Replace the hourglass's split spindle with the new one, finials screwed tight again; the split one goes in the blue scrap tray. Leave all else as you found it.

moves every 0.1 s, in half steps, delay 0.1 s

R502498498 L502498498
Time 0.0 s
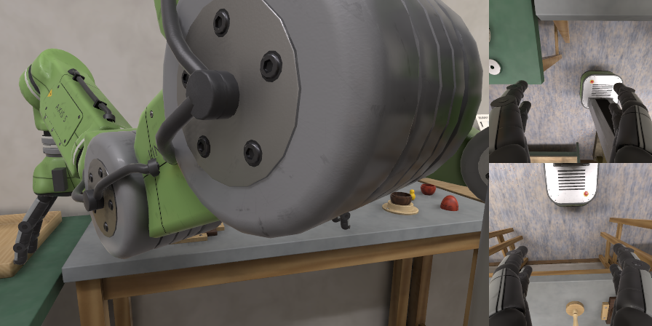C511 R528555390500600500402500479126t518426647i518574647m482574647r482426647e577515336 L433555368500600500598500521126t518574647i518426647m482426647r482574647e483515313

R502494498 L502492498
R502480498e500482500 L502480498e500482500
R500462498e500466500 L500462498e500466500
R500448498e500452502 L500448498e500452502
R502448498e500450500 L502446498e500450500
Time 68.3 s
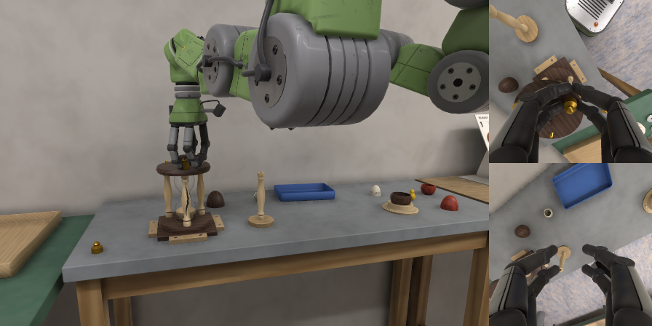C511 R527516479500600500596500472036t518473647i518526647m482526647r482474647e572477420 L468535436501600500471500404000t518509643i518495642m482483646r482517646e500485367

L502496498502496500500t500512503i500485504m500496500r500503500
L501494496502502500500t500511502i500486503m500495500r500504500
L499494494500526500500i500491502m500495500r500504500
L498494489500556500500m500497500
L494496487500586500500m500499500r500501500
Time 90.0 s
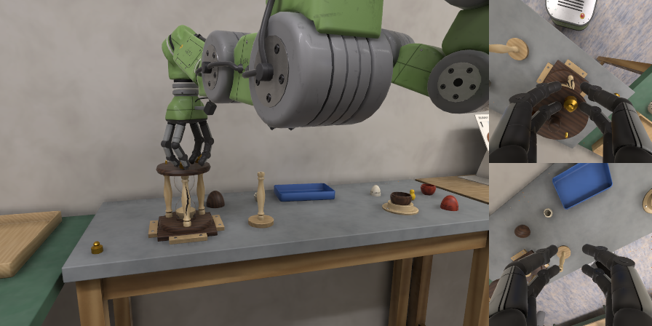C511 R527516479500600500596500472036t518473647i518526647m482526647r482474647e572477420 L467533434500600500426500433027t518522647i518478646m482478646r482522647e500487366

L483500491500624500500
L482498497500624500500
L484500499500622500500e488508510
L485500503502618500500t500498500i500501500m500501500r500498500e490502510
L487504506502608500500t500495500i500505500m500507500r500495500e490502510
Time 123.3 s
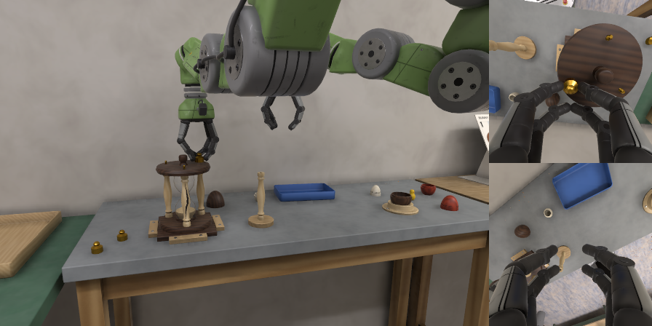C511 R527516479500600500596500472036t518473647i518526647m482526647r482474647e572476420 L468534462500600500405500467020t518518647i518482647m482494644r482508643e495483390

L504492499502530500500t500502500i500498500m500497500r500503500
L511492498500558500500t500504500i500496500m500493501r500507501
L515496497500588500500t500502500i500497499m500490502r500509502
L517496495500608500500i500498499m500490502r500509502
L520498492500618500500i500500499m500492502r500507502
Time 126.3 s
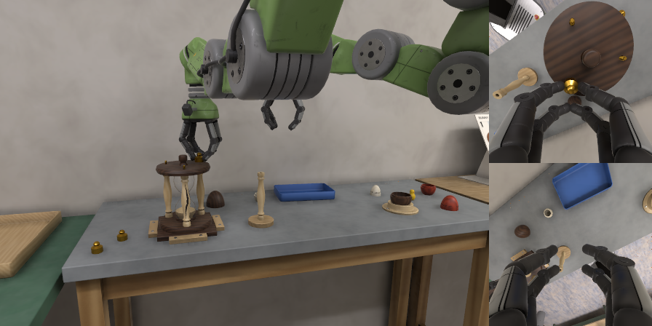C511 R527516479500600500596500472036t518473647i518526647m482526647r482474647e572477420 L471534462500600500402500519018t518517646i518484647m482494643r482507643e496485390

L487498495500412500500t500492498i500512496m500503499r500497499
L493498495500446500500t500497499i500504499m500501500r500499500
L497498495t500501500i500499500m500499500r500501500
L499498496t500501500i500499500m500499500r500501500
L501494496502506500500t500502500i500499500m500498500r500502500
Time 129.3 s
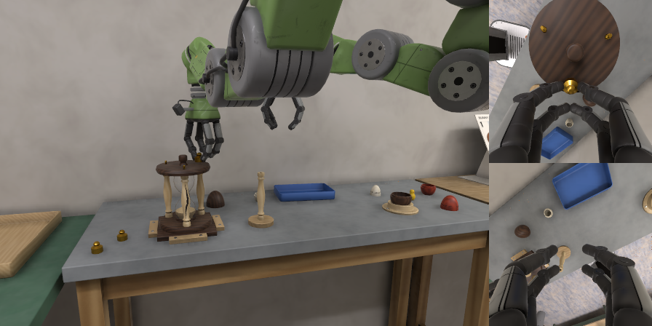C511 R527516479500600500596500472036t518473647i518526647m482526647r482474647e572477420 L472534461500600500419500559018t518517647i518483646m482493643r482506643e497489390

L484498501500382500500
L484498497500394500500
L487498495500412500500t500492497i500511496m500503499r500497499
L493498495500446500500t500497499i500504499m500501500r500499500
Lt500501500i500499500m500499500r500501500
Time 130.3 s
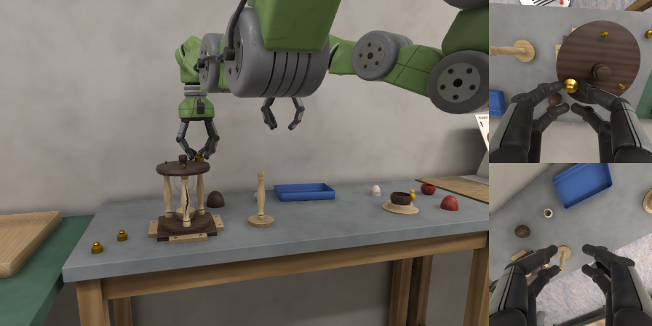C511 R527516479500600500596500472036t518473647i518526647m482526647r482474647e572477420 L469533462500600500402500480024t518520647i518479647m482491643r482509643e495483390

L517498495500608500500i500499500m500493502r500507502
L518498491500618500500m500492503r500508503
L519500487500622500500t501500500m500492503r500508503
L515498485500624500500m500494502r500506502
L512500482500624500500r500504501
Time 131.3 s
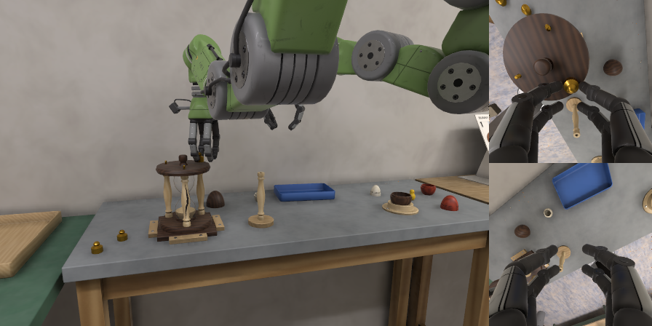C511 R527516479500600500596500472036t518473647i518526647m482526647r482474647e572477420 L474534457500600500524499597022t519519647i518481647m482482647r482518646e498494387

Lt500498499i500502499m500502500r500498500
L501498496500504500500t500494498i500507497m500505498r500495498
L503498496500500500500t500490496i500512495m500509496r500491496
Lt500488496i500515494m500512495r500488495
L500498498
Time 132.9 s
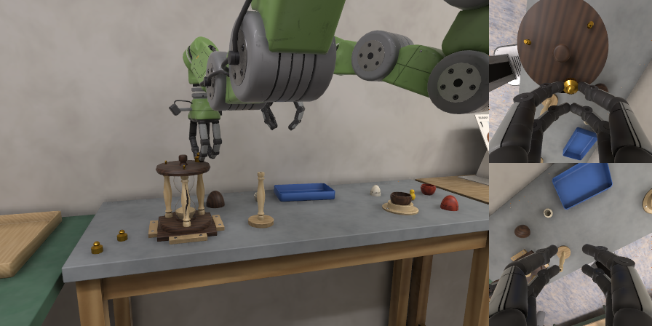C511 R527516479500600500596500472036t518473647i518526647m482526647r482474647e572477420 L474534460500600500443500582018t519517647i518483646m482494643r482506643e497490389

L483498505500378500500
L484498501500384500500
L484498497500394500500
L487498495500412500500t500492497i500511496m500503499r500497499
L493498495500446500500t500497499i500504499m500501500r500499500
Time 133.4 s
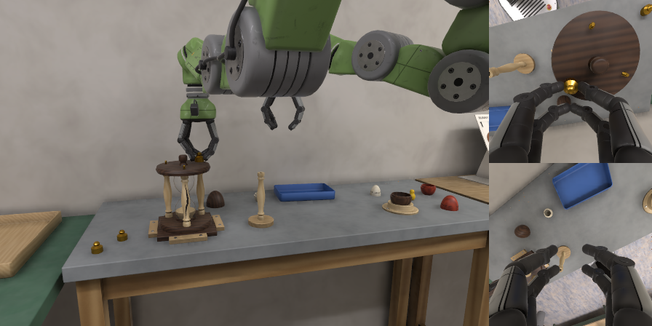C511 R527516479500600500596500472036t518473647i518526647m482526647r482474647e572477420 L470534462501600500400501491018t519517647i518483646m482494643r482506643e495483390

L497498495t500501500i500499500m500499500r500501500
L501496496t500502500i500499500m500499500r500501500
L503494496500506500500t500502500i500499500m500498500r500502500
L507492497502530500500t500503500i500498500m500497500r500503500
L511492498502558500500t500504500i500496500m500493501r500507501
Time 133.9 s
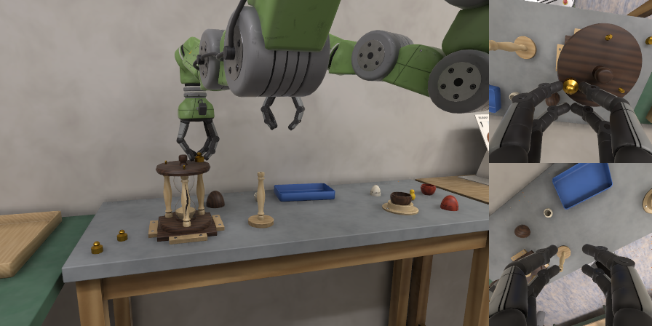C511 R527516479500600500596500472036t518473647i518526647m482526647r482474647e572477420 L468534462501600500405500469022t519519647i518481647m482492643r482508643e495482390

L515494497500588500500t500502500m500490502r500510502
L517496495500608502500i500499500m500490503r500510503
Re497498504 L518498493500618500500m500492502e506528501
L516500489500622500500r500505502
L515500485500624500500
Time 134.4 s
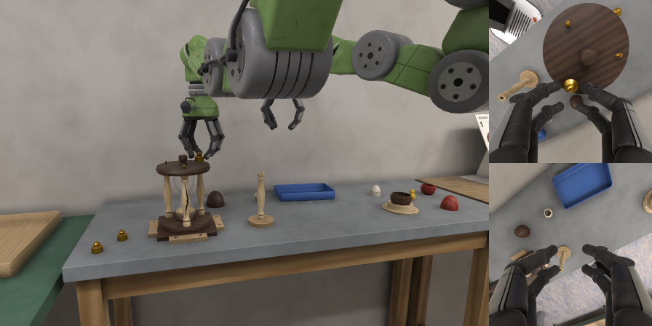C511 R527516479500600500596500472036t518473647i518526647m482526647r482474647e572477420 L472533462500600500411500545028t519522647i518478647m482481646r482519646e497486390

L512498482500624500500
L508500479500622500500r500501500
L504502478500616500500t500496500i500503500m500502501r500497500
L500504480500604500500t500494500i500506500m500504501r500495500
L497504483500588500500t500494500r500495500
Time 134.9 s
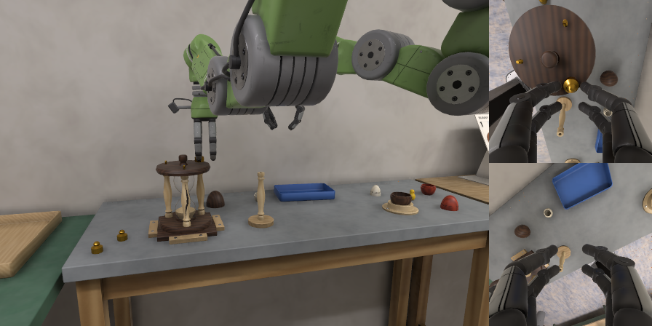C511 R527516479500600500596500472036t518473647i518526647m482526647r482474647e572477420 L474533458500600500498500600026t519521647i518479647m482479646r482521647e498493387

L498504489500554500500t500499500i500506500m500506500r500495500
Lt500497499i500502499m500502499r500499499
Lt500494498i500508497m500506498r500494498
L502500498500496500500t500490496i500513495m500510496r500490496
L502500500500472500500t500488495i500516494m500513495r500487495
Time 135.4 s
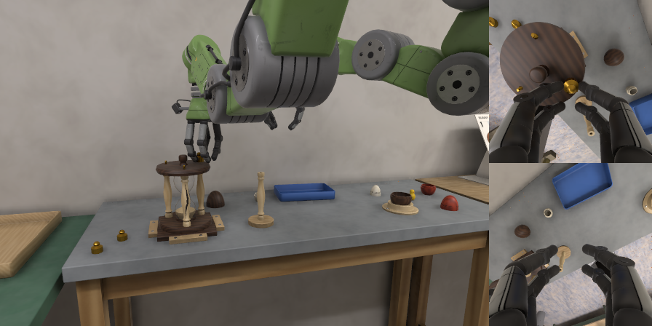C511 R527516479500600500596500472036t518473647i518526647m482526647r482474647e572477420 L474534456500600500539500592020t519518647i518482647m482485646r482515646e498496386

L503500505500442500500r500491496
L502498511500412500500t500488496r500495498
L499498514500392500500m500504498e498478512
L495498513500380500500e495478515
L493498513500376500500e493478515
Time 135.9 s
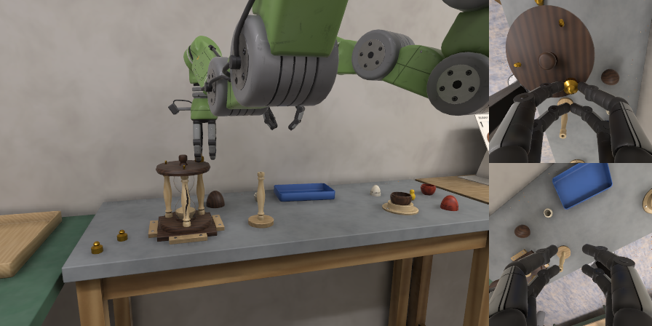C511 R527516479500600500596500472036t518473647i518526647m482526647r482474647e572477420 L474534459500600500483500599018t519517647i518483647m482494643r482506643e498492388

Re497502504 L488500512500376500500e492474511
L486498508502376500500
L485498503502380500500
L484500501500384500500
L484498497500394500500
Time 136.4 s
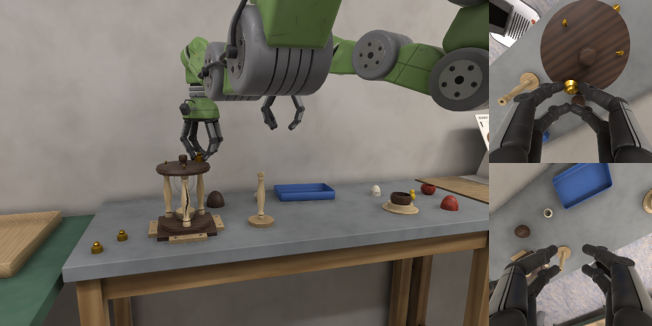C511 R527516479500600500596500472036t518473647i518526647m482526647r482474647e572477420 L471534462500600500404500530018t519517647i518483647m482494643r482507643e496486390

L487498495500410500500t500492497i500512496m500503499r500497499
L493500495502446500500t500497499i500504499m500501500r500499500
L497498495502480500500t500501500i500499500m500499500r500501500
L501496496t500501500i500499500m500499500r500501500
L502494498500506500500t500502500i500499500m500498500r500502500
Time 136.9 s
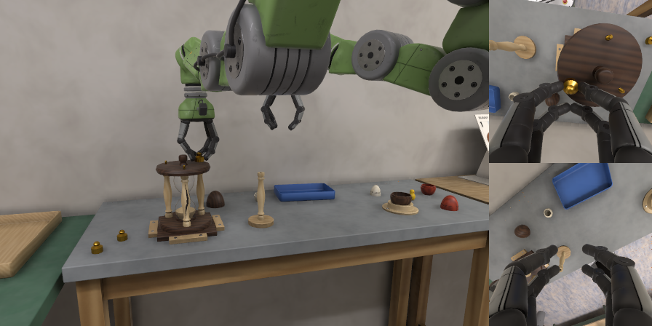C511 R527516479500600500596500472036t518473647i518526647m482526647r482474647e572477420 L468534462500600500405500467020t518517647i518482647m482493643r482507643e495482390

L506494499500530500500t500503500i500498500m500497500r500503500
L510492500500558500500t500505500i500496500m500492501r500508501
L515494497500588500500t500503500m500490502r500510502
L517496495500608500500i500499500m500490503r500510503
L518498491500620500500m500493502r500507502e506528499
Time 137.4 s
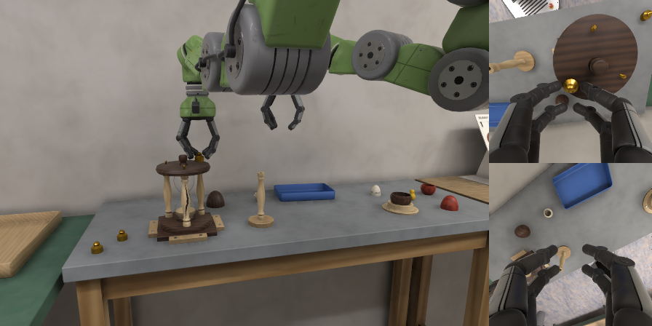C511 R527516479500600500596500472036t518473647i518526647m482526647r482474647e572477420 L470533462500600500400500504029t518522647i518478647m482486644r482514644e496483390

L517498487500622500500
L515500485500624500500m500497501r500502501
L511498484500624500500r500502501
L508500479500620500500
L504502478500616500500t500496500i500504500m500503500r500497500
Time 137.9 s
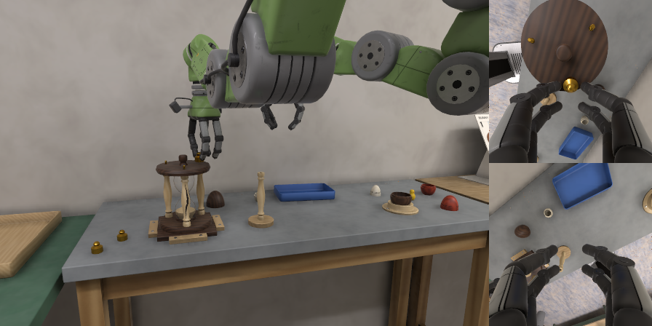C511 R527516479500600500596500472036t518473647i518526647m482526647r482474647e572477420 L474533460500600500458500591028t518523647i518478647m482479647r482521647e498490389

L500504480500606500500t500494500i500506500m500505500r500495500
L497506483500588500500t500494500i500506500m500506500r500494500
L498504489500552500500t500499500i500506500m500505500r500495500
L499502494500520500500t500497499i500503499m500501500r500499500
Lt500494498i500508497m500505498r500495498
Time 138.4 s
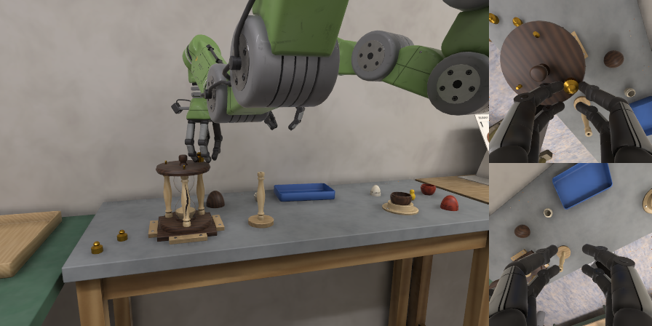C511 R527516479500600500596500472036t518473647i518526647m482526647r482474647e572477420 L474534456500600501538500593020t518519648i518482648m482484647r482516647e498496386

Lt500489496i500513495m500510496r500490496
Lt500487495i500515493m500513494r500487494
Li500515494
Lt500489496m500505498r500495498
Lm500503499r500497499
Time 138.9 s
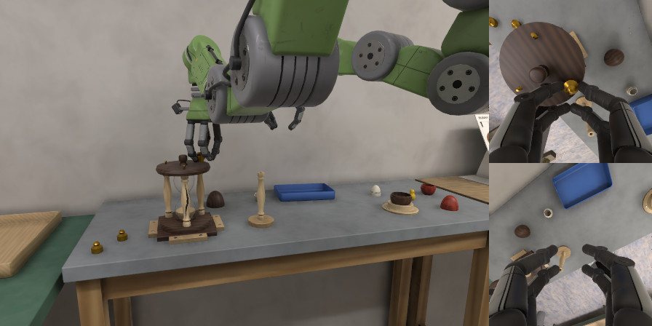C511 R527516479500600500596500472036t518473647i518526647m482526647r482474647e572477420 L474534456500600500539500592018t518517647i518484647m482494643r482506642e498496386

L502498498500484500500
L504498503500458500500
L502498509500426500500e498486510
L502498513500400500500e497482514
L497498514500386500500e495480515
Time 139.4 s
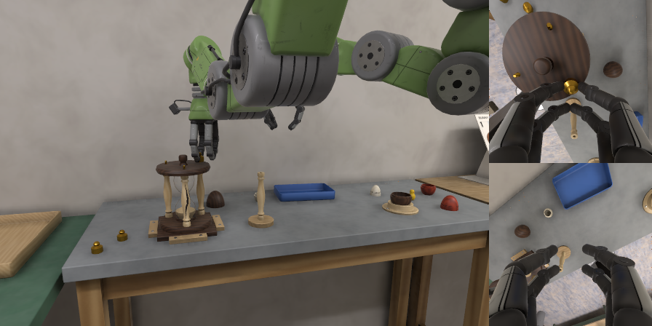C511 R527516479500600500596500472036t518473647i518526647m482526647r482474647e572477420 L474534458500600500503500600018t518517647i518484647m482493643r482507643e498494387

L495498515500380500500
L490498512500376500500
L486498510502376500500
L484498507502378500500
L483498503500380500500
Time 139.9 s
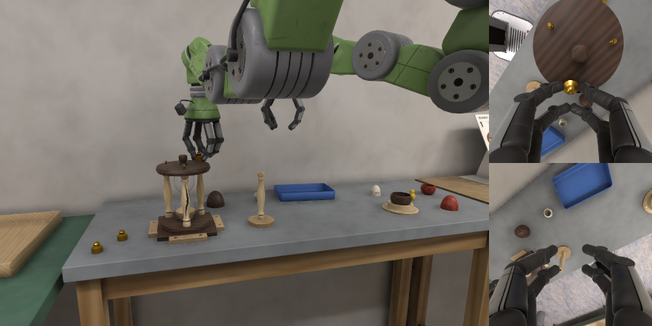C511 R527516479500600500596500472036t518473647i518526647m482526647r482474647e572477420 L472534462500600500413500549018t518517647i518483647m482493643r482507643e497488390

L484498499500388500500
L484498497502400500500
L489498496502428500500t500495498i500508497m500502499r500498499
L495498495500464500500t500501500i500501500m500501500r500499500
Li500499500m500499500r500501500
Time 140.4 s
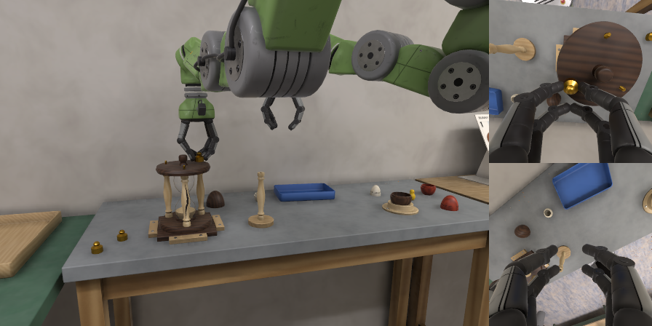C511 R527516479500600500596500472036t518473647i518526647m482526647r482474647e572477420 L468534462500600500405500469018t518517647i518483647m482493643r482507643e495482390

L501496496t500502500i500499500m500498500r500502500
L503494496500518500500t500502500i500498500m500497500r500503500
L509492498500544500500t500503500i500498500m500497500r500503500
L513492498500574500500t500503500i500496499m500496500r500504500
Re497498504 L517494497502600500500i500498500m500494501r500506501e505524505
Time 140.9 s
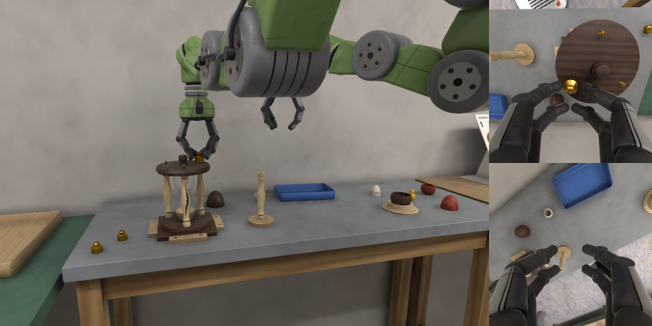C511 R527516479500600500596500472036t518473647i518526647m482526647r482474647e572477420 L469533462500600500401500487025t518521647i518480647m482490643r482510643e495482390

L518498493500614500500i500499500m500492502r500508502
L518500489500620500500m500492503r500508503
L517498487500624500500m500493503r500507503
L514500482500624500500t500499500
L510500481500622500500
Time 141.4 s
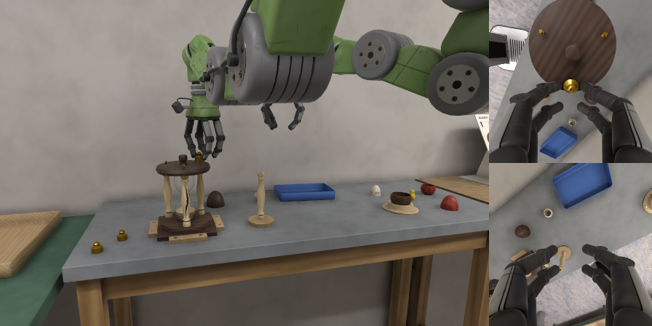C511 R527516479500600500596500472036t518473647i518526647m482526647r482474647e572477420 L473533460500600500439500579028t518522647i518478647m482480646r482520646e497488389

L506502479500620500500
L502504480500612500500t500494500i500506500m500505500r500495500
L499504482500598500500
L499504485500572500500t500494500i500506500m500505500r500495500
L500502492500536500500t500499500m500505500r500495500
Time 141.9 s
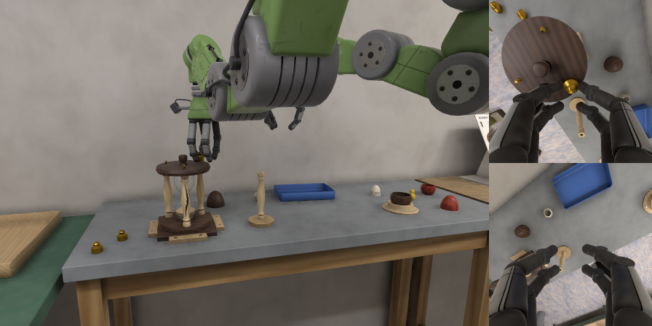C511 R527516479500600500596500472036t518473647i518526647m482526647r482474647e572477420 L474534456500600500531500595020t518518647i518482647m482483647r482517647e498495387

Lt500495498i500507497m500505498r500495498
Lt500491496i500512495m500509496r500491496
L502500500500484500500t500488495i500516493m500512494r500489494
L501500504500456500500i500515494m500509496r500491496
L502498509500426500500m500505498r500495498
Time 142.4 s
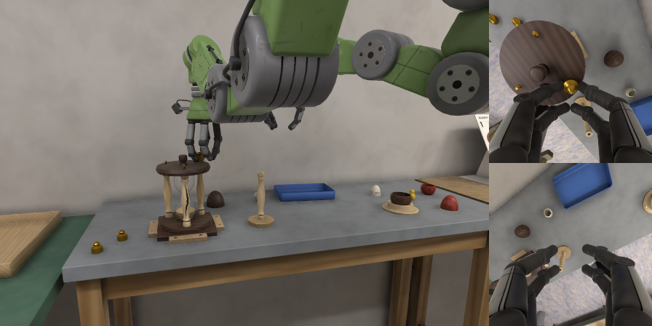C511 R527516479500600500596500472036t518473647i518526647m482526647r482474647e572477420 L474534456500600500533500595018t518517646i518483646m482493643r482507643e498496386

L502498513500400500500e498482510
L497498514500384500500e496480511
L493498513500378498500e493480515
Re497502504 L490498512500376500500e491474513
L488498510500376500500
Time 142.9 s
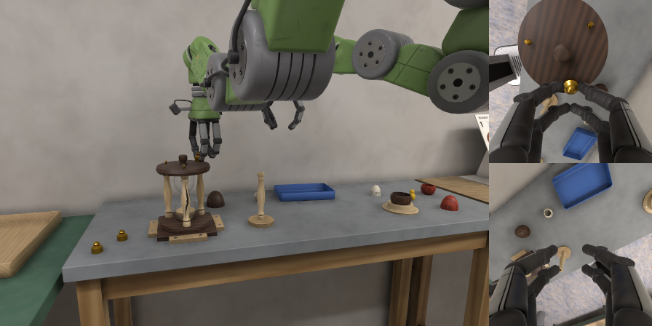C511 R527516479500600500596500472036t518473647i518526647m482526647r482474647e572477420 L474534460501600500443500582018t518517646i518483646m482494643r482507643e498491389

L485498505502378500500
L483498503502380500500
L484498499500388500500
L485498495500402500500
L489498494500428500500t500495498i500508497m500502499r500498499
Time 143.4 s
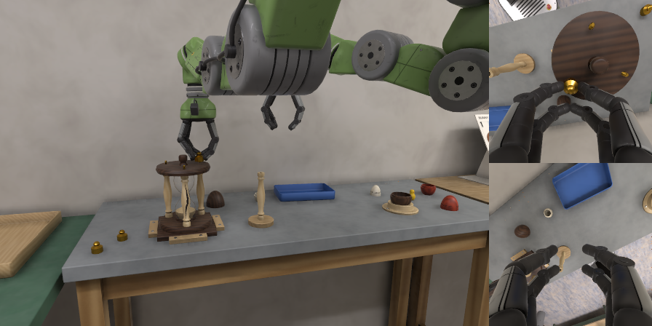C511 R527516479500600500596500472036t518473647i518526647m482526647r482474647e572477420 L469534462500600500400500491018t518517646i518483646m482494643r482507643e496484390

L495498495500464500500t500501500i500501500m500501500r500499500
Li500499500m500499500r500501500
L501496496t500502500i500499500m500498500r500502500
L503494496500516500500t500502500i500498500m500497500r500503500
L506492499500544500500t500503500i500498500m500497500r500503500
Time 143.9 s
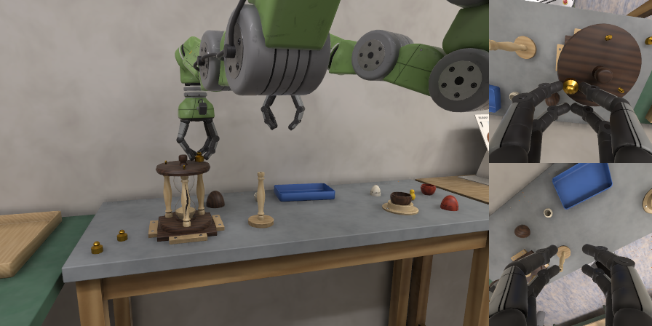C511 R527516479500600500596500472036t518473647i518526647m482526647r482474647e572477420 L468534462500600500405500468022t518519647i518481647m482492643r482508643e495482390

L513492498500574500500i500497499m500496500r500504500
L517496497502600500500
L520498494502614500500i500499500m500495501r500505501
L518498489500620500500m500493502r500507502e507528497
L517498485500624500500m500492503r500508503
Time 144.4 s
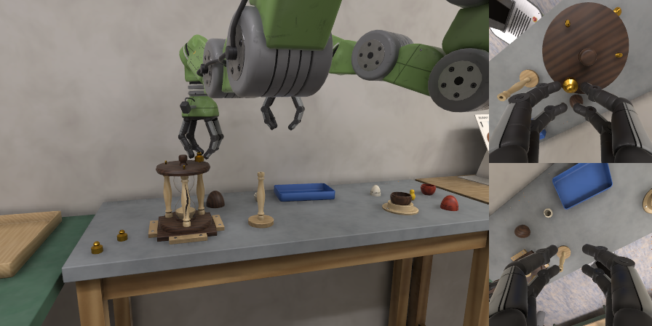C511 R527516479500600500596500472036t518473647i518526647m482526647r482474647e572477420 L472533462500600501411500545028t518522647i518478646m482487643r482513643e496485390

L514500482500624500500m500493503
L510498481500622500500r500504502
L506502479500620500500r500503501
L502502480500612500500t500495500i500505500m500504500r500497501
L499504482500600500500m500505500r500496500
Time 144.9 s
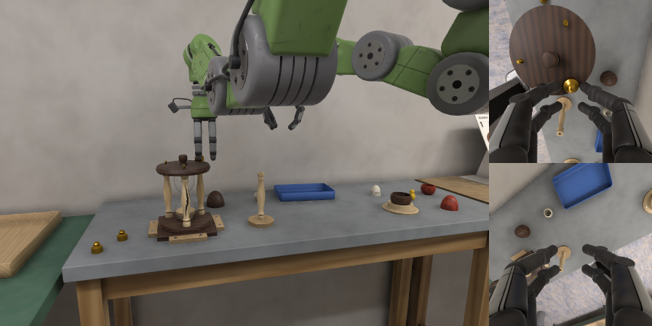C511 R527516479500600500596500472036t518473647i518526647m482526647r482474647e572477420 L474533458500600501498499600027t518521647i518478647m482479647r482521646e498492388

L498506487500572500500t500495500i500505500m500505500r500495500
L500504492500534500500t500500499i500505500m500505500r500495500
Lt500498499i500502499m500501499r500499499
L501500496500500500500t500494498i500507497m500506498r500494498
Lt500490497i500512495m500510496r500490496
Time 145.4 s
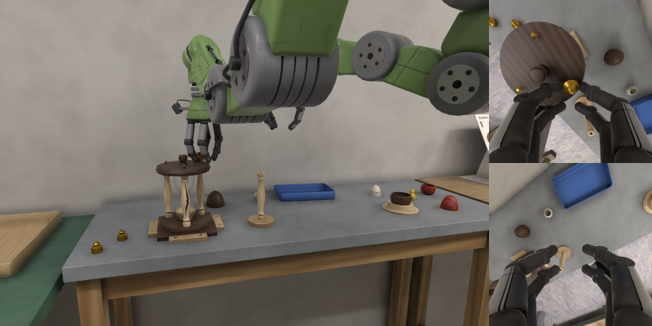C511 R527516479500600500596500472036t518473647i518526647m482526647r482474647e572477420 L474534456500600500539500592020t518519647i518482647m482485646r482515646e498496386

Lt500488496i500514494m500512495r500488495
Li500514495
L502498498500484500500m500505498r500495498
L502498502500456500500
L502498509500426500500
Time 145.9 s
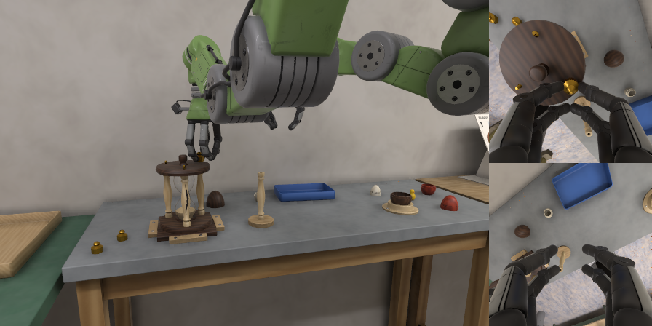C511 R527516479500600500596500472036t518473647i518526647m482526647r482474647e572477420 L474534456500600500532500595018t518517646i518483646m482494643r482507643e498496386

L502498513500402500500e498482512
L497498514500386500500e495480513
L493498513500378500500e493480515
Re497502504 L490498512500376500500e491474513
L486498510500376500500
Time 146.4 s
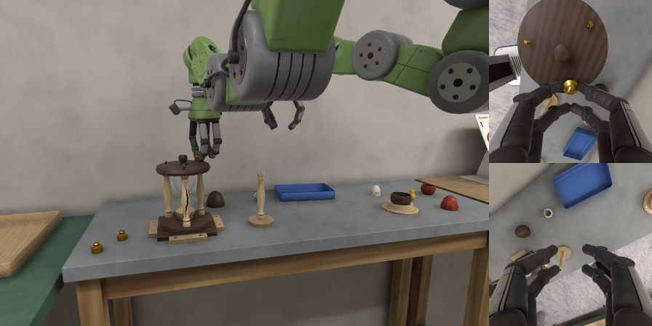C511 R527516479500600500596500472036t518473647i518526647m482526647r482474647e572477420 L474534461500600500443500582018t518517646i518483646m482494643r482507643e498491389

L485498505500378500500
L484498501502380500500
L484498499502388500500
L487498495500400500500
L491498494500428500500t500495498i500508497m500502499r500498499
